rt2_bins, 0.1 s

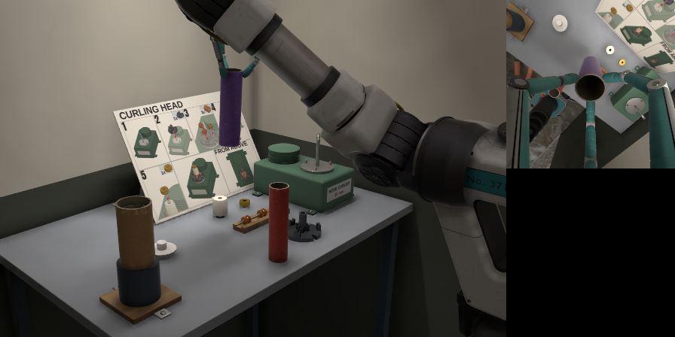R 36 -640 385, 3 -5 -100, -97 -23 -2, 43, tips 0 -28 198, 24 14 199, -24 14 199. Base. Camera 857 266 575, -66 -68 -32, -71 70 0

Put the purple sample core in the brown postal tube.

0 145 135 127 125 128 128 214 128 128 128 128 128 128 128 128 128 128 128 128
